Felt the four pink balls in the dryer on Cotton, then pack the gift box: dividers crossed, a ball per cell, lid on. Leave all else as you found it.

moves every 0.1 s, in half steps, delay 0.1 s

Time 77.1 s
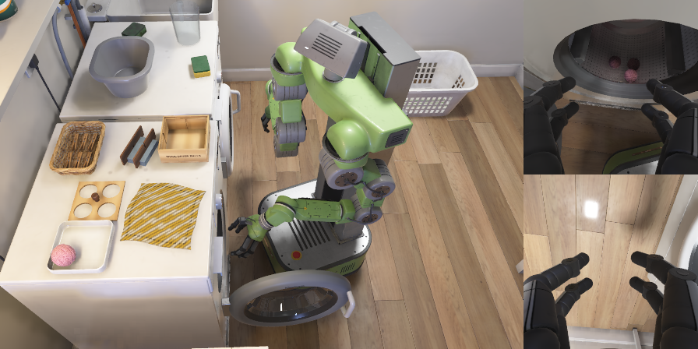C552 R517867610499600503402500481051t518467646i518533647m482533647r482467646e527814533 L479830431431572489485501599086t518551647i518449647m482449646r482551647e595806451

L508392466499474506500
L509390464499474506500
L509390464498474503500
L509392464497476505500
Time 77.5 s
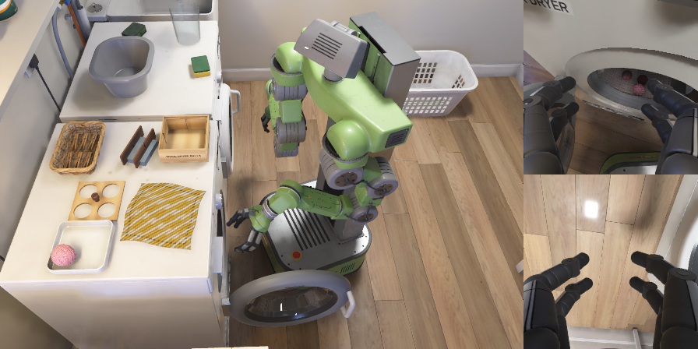C552 R517867610499600503402500481051t518467646i518533647m482533647r482467646e527814533 L482805423432569474465501594086t518551647i518449647m482449646r482551647e587802450

L509392464497476505500
L511392465497476505500
L506390469497476505500
L504390472495476509500
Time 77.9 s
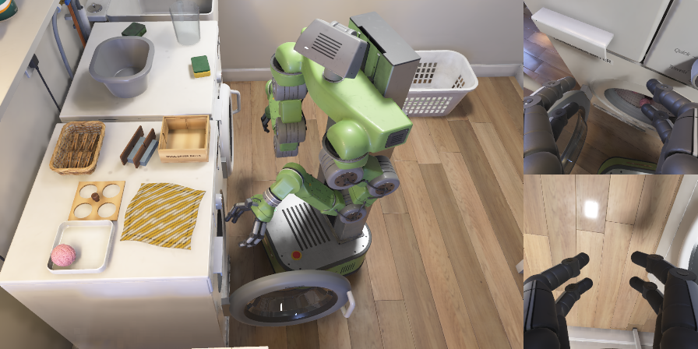C552 R517867610499600503402500481051t518467646i518533647m482533647r482467646e527814533 L484785416435566463451501587086t518551647i518449647m482449646r482551647e578798448

L497388482492480514500
L489390491488484516500
L467398493488488516500
L444412489489494515500
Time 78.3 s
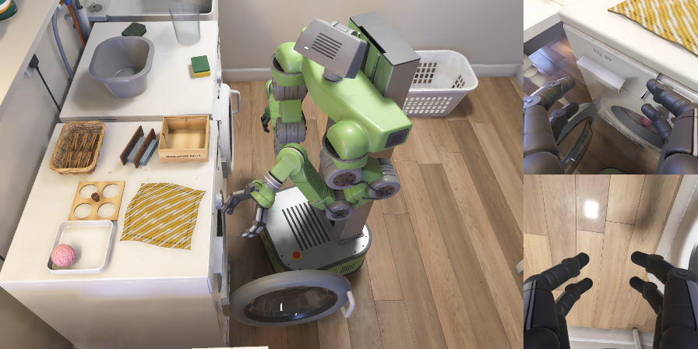C552 R517867610499600503402500481051t518467646i518533647m482533647r482467646e527814533 L483762412436559451439500579086t518551647i518449647m482449646r482551647e565789446

L417438480491502511500
L400464473494508506500
L393480469498512503500
L391484465499512502500
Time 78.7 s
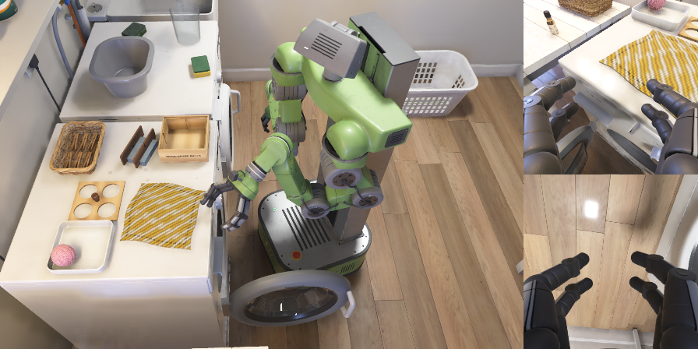C552 R517867610499600503402500481051t518467646i518533647m482533647r482467646e527814533 L468748408432552447439500579086t518551647i518449647m482449646r482551647e544784444

L391486465499514502500
L391486465499514502500
L390486467499514502500
L390486467500512504500
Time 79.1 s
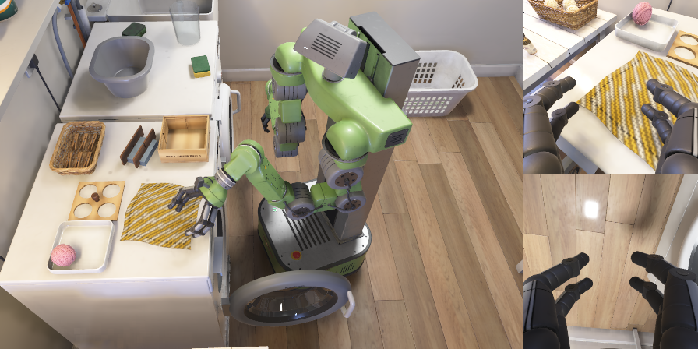C552 R517867610499600503402500481051t518467646i518533647m482533647r482467646e527814533 L445744401428552453446501584086t518551647i518449647m482449646r482551647e530777439

L393486466500512504500
L393486466498512503500
L391486465499514502500
L391486465499514502500
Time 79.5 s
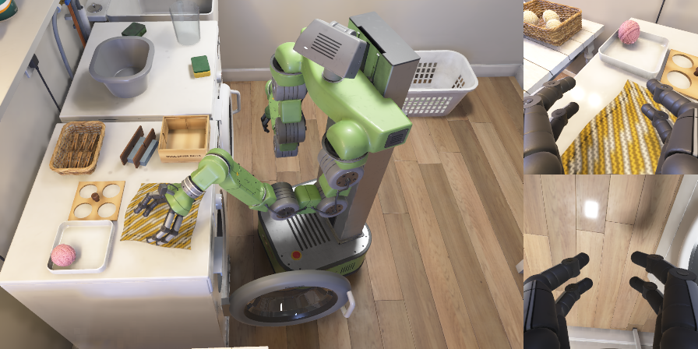C552 R517867610499600503402500481051t518467646i518533647m482533647r482467646e527814533 L422741394425551459452500588086t518551647i518449647m482449646r482551647e516768433

L391486465500514504500
L393486466500512504500
L393486466498512503500
L392486468498512503500
